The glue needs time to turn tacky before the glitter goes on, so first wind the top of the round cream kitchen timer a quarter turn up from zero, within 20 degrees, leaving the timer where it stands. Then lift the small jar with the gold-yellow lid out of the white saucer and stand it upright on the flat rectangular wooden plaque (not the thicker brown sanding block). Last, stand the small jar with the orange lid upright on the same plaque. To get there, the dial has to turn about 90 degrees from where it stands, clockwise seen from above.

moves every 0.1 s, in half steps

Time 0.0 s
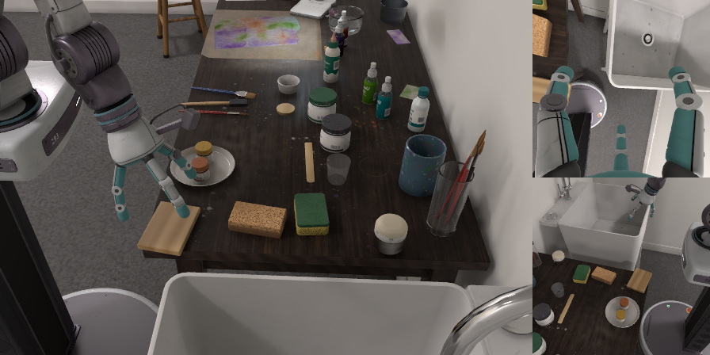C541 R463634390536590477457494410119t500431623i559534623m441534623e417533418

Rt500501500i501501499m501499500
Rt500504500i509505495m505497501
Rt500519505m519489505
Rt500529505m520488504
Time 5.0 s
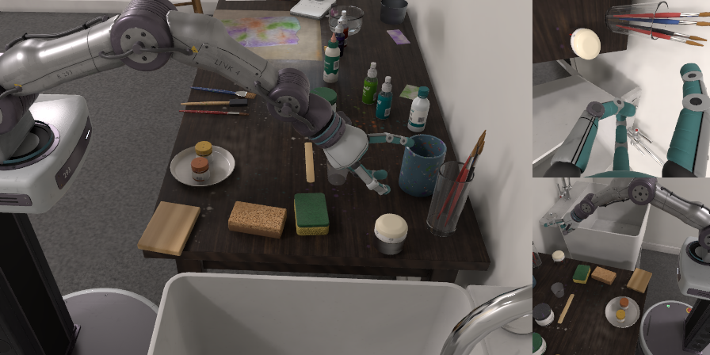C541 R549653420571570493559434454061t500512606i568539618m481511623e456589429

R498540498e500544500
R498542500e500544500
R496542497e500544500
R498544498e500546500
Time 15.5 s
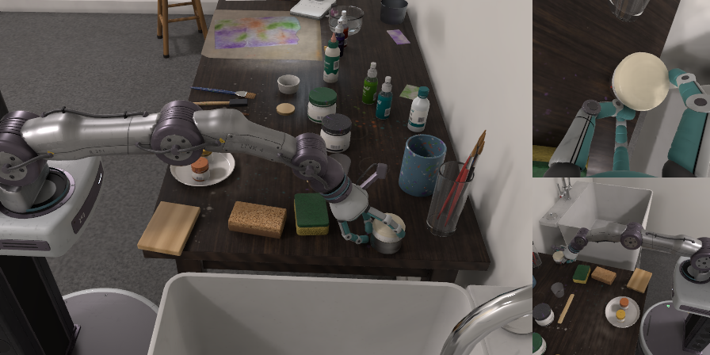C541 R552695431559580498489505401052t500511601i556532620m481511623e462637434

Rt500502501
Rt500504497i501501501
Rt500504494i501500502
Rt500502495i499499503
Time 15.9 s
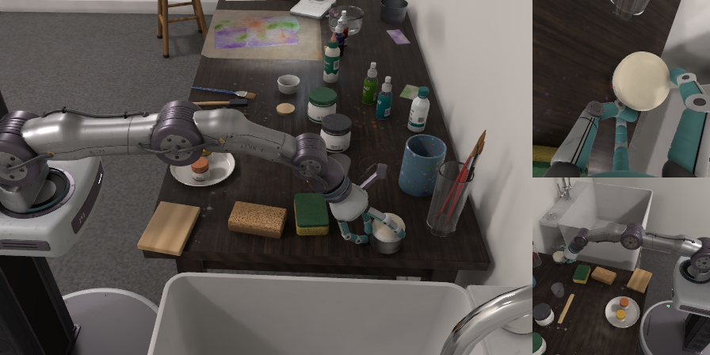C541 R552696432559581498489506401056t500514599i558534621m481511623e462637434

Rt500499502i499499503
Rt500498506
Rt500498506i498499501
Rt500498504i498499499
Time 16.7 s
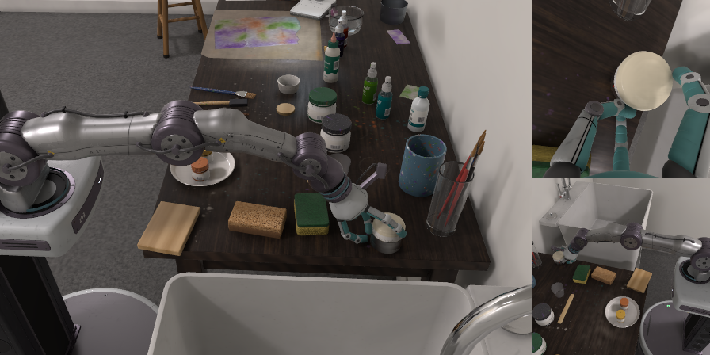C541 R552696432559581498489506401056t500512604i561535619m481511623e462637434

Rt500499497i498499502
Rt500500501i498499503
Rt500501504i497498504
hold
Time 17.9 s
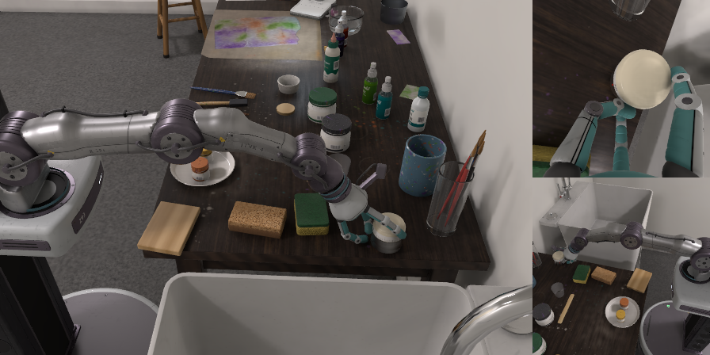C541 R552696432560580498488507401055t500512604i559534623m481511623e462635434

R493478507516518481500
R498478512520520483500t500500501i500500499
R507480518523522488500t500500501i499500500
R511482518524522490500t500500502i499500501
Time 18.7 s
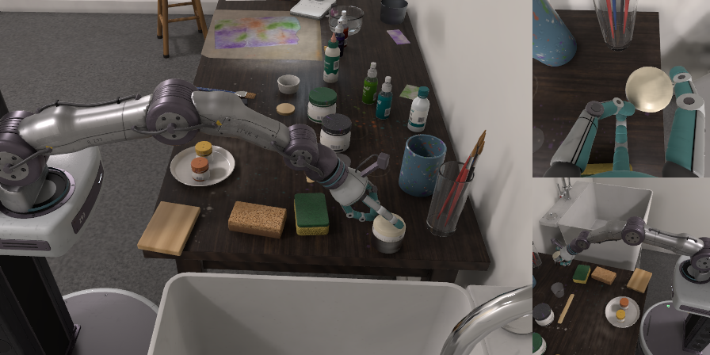C541 R556689439571570501463539416054t500511608i560534623m481511623e461629437

R516492511525522495500t500501498
R515494507524522492500
R511502504518514493500
R504508503t500500499
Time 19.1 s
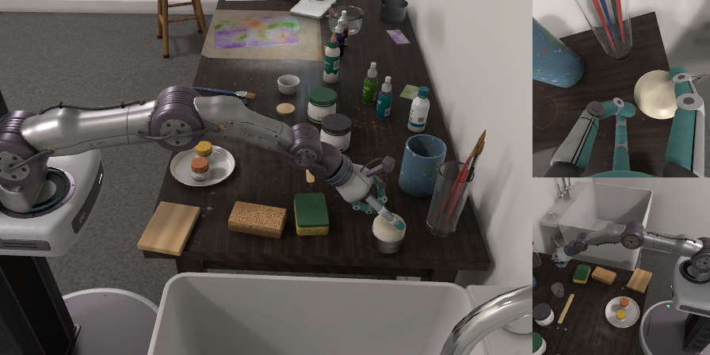C541 R559688441575567502454554430055t500512606i560534623m481511623e462633438

R500512502
R497514504
R497512504i498499501
Ri495497502
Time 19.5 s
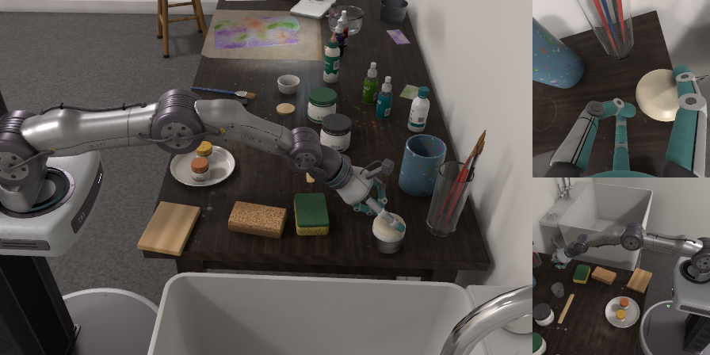C541 R559689442576566502455554429057t500512605i562536622m481511623e462634438

Ri492495504
Rt500500501i490494505
R497508504504502503500i488493505
R497510507506504503500i487493505
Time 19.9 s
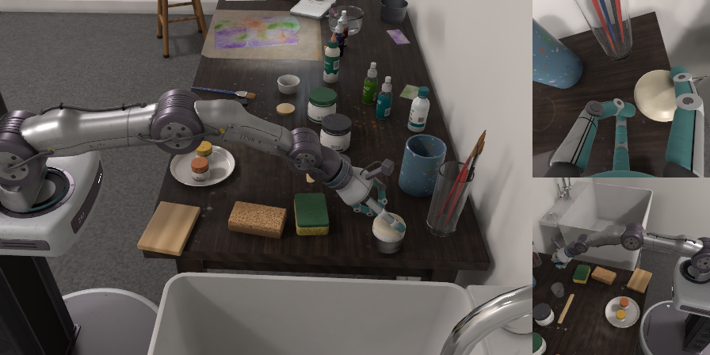C541 R559689441576565502455554429055t500512606i560535623m481511623e462634438

R496510509509506504500t500499501i487493504
R496510509513510505500t500499501
R494510509515512505500t500499502i488493504
R492508509515512505500t500500501i489494504
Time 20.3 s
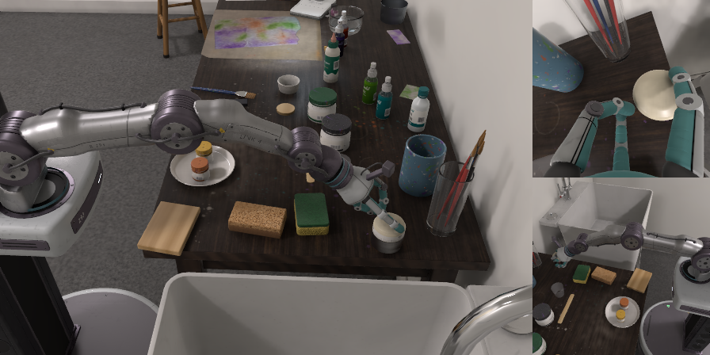C541 R560688440576565502451558435054t500511608i559534623m481511623e462634438

R492508511515510505500t500501498
R494508511515512505500
R494508511515512505500
R492508511515512507500t500500499i488493504
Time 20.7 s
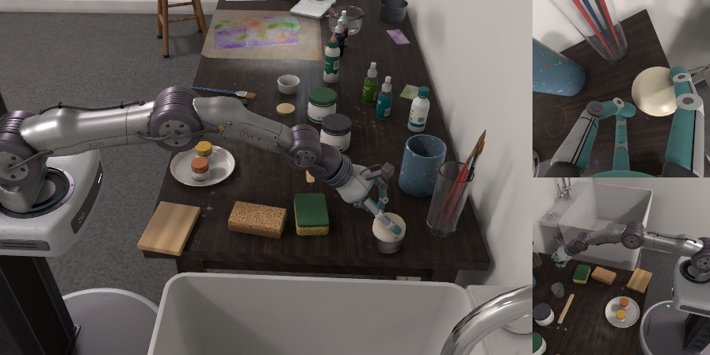C541 R559687440575566501447562442055t500512606i560535623m481511623e461632438

R491510513515512507500
R493510513513508505500
Ri488493504
hold
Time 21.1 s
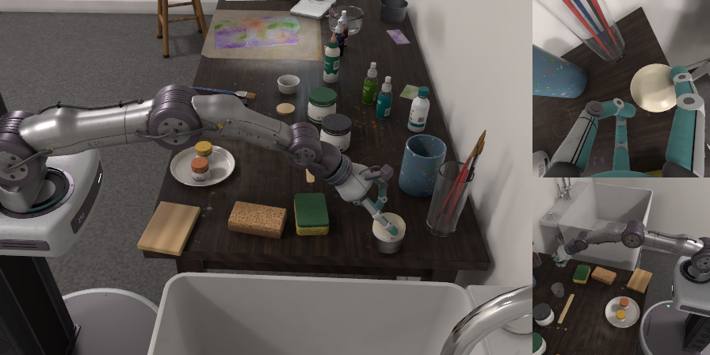C541 R559686440575567501444564447055t500512605i560535623m481511623e461631438

R495514515t500500501
hold
hold
R498498502506504503500t500500501
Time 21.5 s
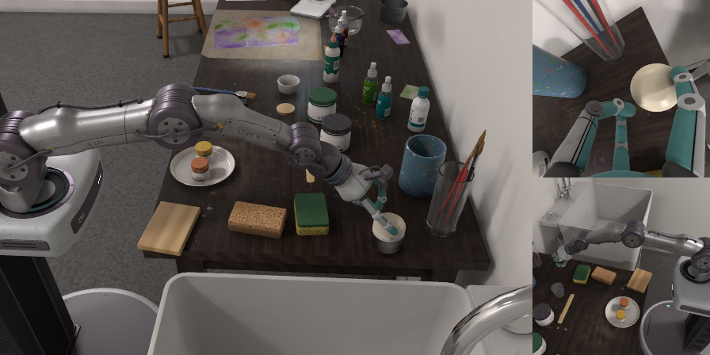C541 R558686440575567501444564447056t500512606i560535623m481511623e461631438

R498486489506506503500
R500486492506506501500t500499501
R498490500t500499501
hold
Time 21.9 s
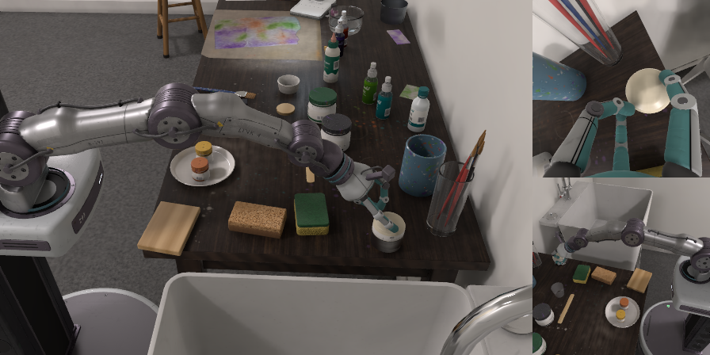C541 R559684438574567501442564450047t500511607i550529626m481511623e461630437

Rt500501498
hold
R498496500
R498488500e500492500
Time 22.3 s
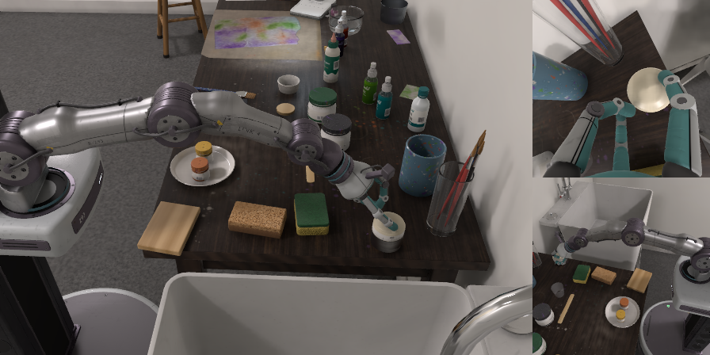C541 R558684438574568501441564451047t500512606i549528627m481511623e461630437

R498478498e502482500
R498470498e502472500
R498464498e502466500
R498456498e500460500
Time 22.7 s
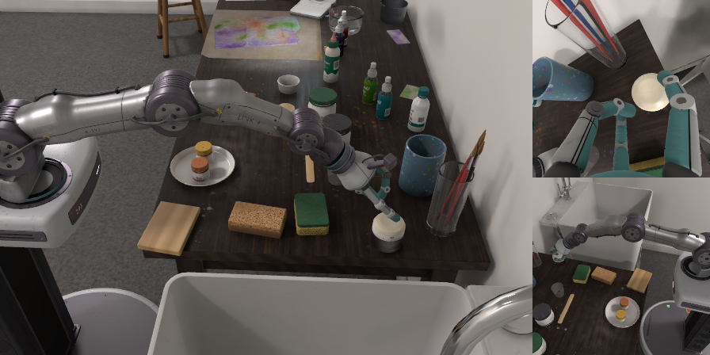C541 R559677438574567501442564451047t500512605i549528627m481511623e461624437

R496448497t500500501e500454500
R496448497e498454500
R498454498e500460500
R498454498t500499501e500460500
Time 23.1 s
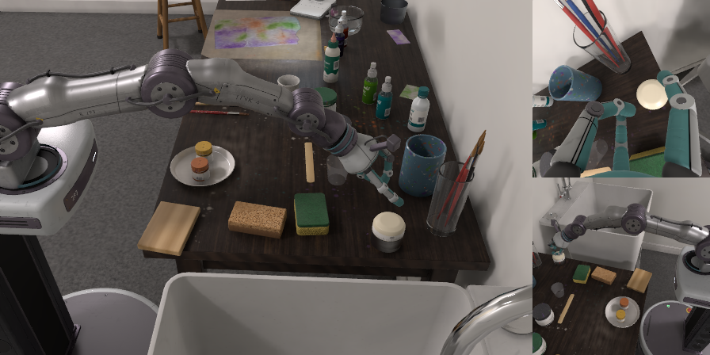C541 R559667438574567501442564451047t500512606i549528627m481511623e461614437

R498458498t500499501e500462500
R496458499t500499501e502460500
R496460499t500500501e502460500
R498456498e500460500
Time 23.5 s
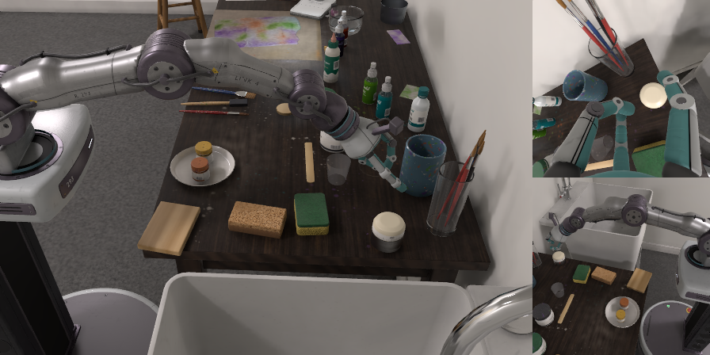C541 R558658439574567501442564451046t500511608i549528627m481511623e461605437

R498458498t500501498e502462500
R498456498e500460500
R496458497e500460500
R496460497t500500499e500464500
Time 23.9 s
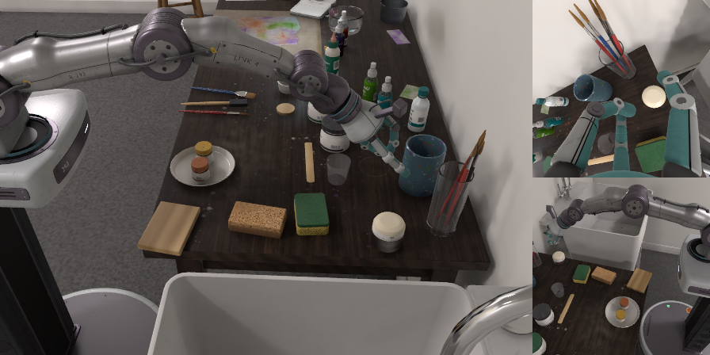C541 R558650438574567501442564451047t500512606i549528627m481511623e461597437

R498466498e500468500
R498460498e502464500
R498456498e500460500
R496456497e500460500
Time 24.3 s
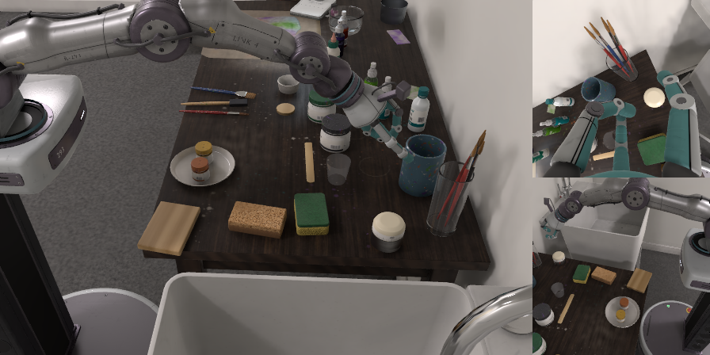C541 R559641438574567501441564451047t500512605i549528627m481511623e461589437

R496462497t500500501e500464500
R496464497e500466500
R498466498e502468500
R498460498t500499501e502464500
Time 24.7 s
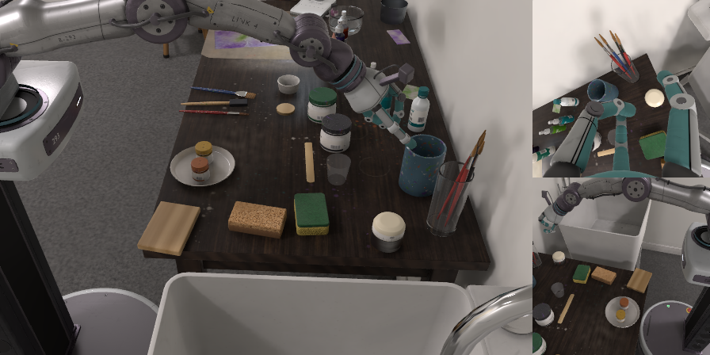C541 R559634438574568501441564451047t500512606i549528627m481511623e461581437

R498458498t500499501e502462500
R496458497t500499502e500460500
R496460497e500462500
R496460497e500464500
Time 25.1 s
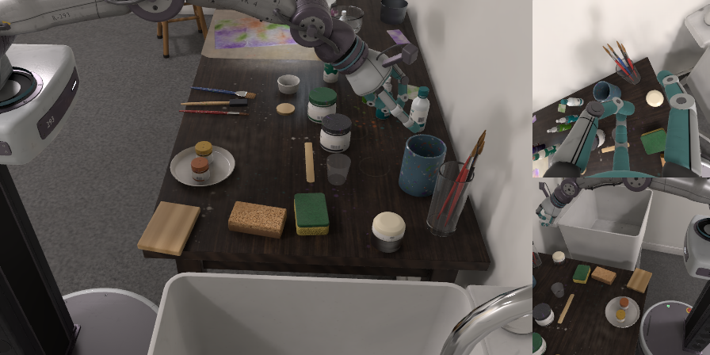C541 R559627438574567501442564451046t500511608i549528627m481511623e461573437

R498462498t500501498e500466500
R498460498e502464500
R496456497t500501498e502460500
R496460497t500500499e500462500
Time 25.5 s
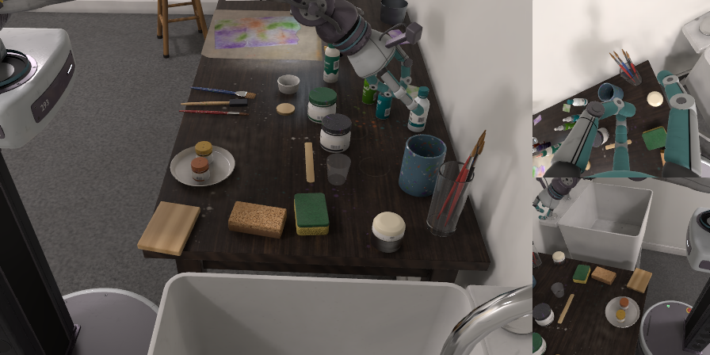C541 R559617438574567501442564451047t500512606i549528627m481511623e461565437

R496462497t500500499e502464500
R498462498e502464500
R498462498e502464500
R496468497e502466500
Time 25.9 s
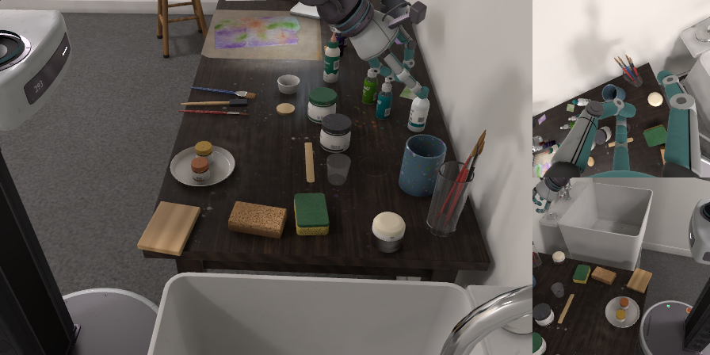C541 R559610438574567501441564451047t500512605i549528627m481511623e461557437

R496476497t500500501e502476500
R496486497e502486500
hold
Rt500500501
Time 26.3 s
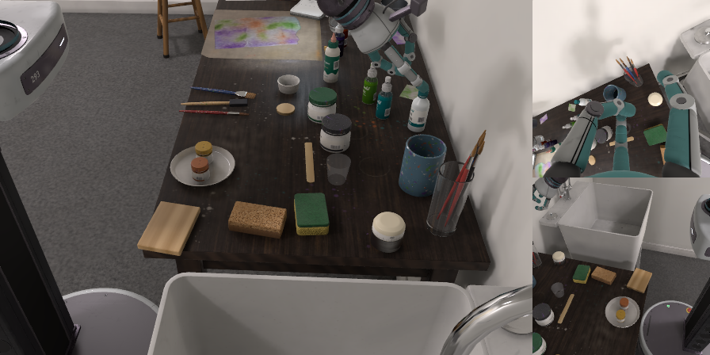C541 R559608438574568501441564451047t500512606i549528627m481511623e461553437

hold
Rt500499502
hold
R491502502t500481511i479488496m491505500
R471516513500496502500t500452515i490494496m481511500
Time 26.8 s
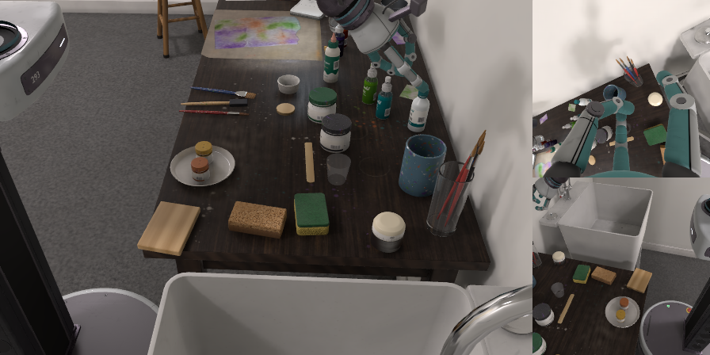C541 R558608439574567501442565451041t500507611i544525627m479512623e461552437

R446532524499494504500t500450513
R426546534499492506500t500466505m488507500
R416554543498490508500t500483500
R412558544498488508500t500494498
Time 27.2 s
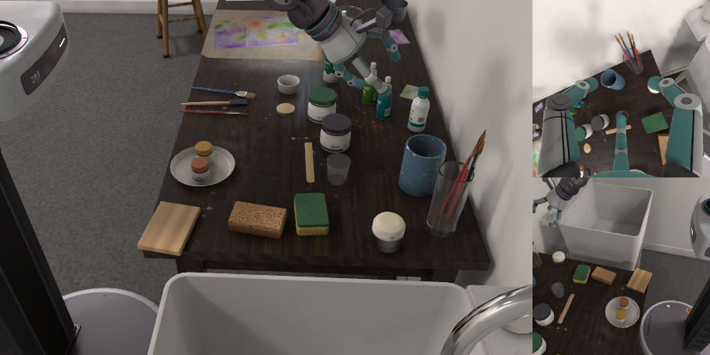C541 R545617446571570504442562447072t500459624i538522623m463522623e458543440

R412560544498488508500t500497499
R412560544498488510500t500499500
R412560546498488510500t500499500
R412560546498486508500
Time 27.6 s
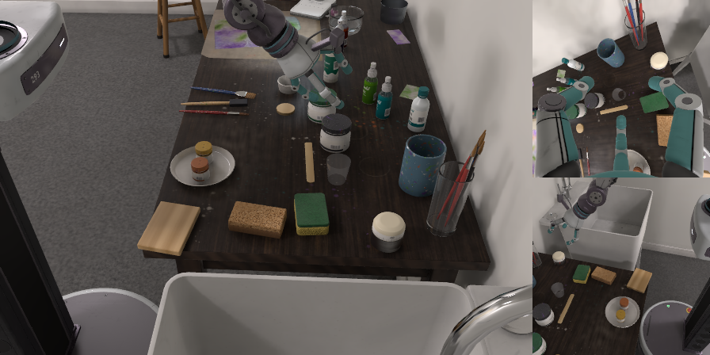C541 R527630456567574509444558441075t500456623i538522623m462522623e456541446

R412560546498486508500
R412558546498484508500
R412558546498484508500
R412560546497482507500
